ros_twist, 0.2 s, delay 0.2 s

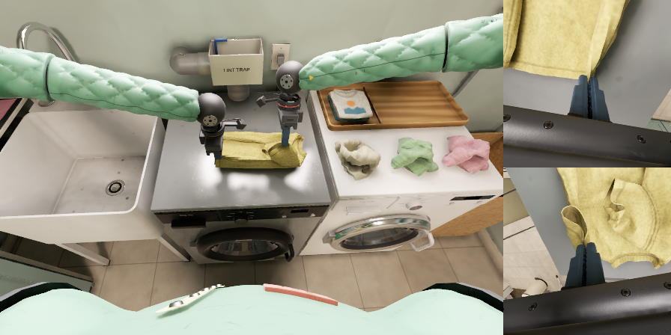R 649 -111 105, -34 0 -94, 94 0 -34, 2. L 624 115 64, 1 0 -100, -100 -1 -1, 2. Base. Head 0 56. Camera 137 0 723, 55 0 -83, 0 -100 0

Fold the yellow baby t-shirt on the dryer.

right_twist: {linear: {x: 0.094, y: 0.005, z: -0.036}, angular: {x: 0.00, y: 0.23, z: 0.00}}
right_gripper: {position: 0.000}
left_twist: {linear: {x: 0.048, y: 0.000, z: -0.018}, angular: {x: 0.00, y: 0.47, z: 0.00}}
left_gripper: {position: 0.000}
cmd_vel: {linear: {x: 0.000, y: 0.000}, angular: {z: 0.00}}
head: {pan: 0.00, tilt: 0.00}
